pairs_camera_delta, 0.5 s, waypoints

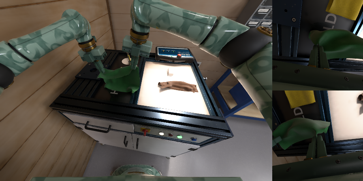R -13 -118 439, -17 62 77, 97 24 2, 2. L -186 -109 494, 17 66 73, 97 1 -24, 2. Base. Head 0 49. Camera 1326, 0 -66 -75

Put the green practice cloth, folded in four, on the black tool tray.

R: position x=+7 y=-4 z=+63 rotation rx=+0.2 ry=+0.0 rz=+0.1 grip=-2 | L: position x=+7 y=-3 z=+62 rotation rx=+0.3 ry=-0.1 rz=-0.1 grip=-2 | base forward=+0 left=+0 turn_left=+0.0 | head pan=+0.1 tilt=+0.0
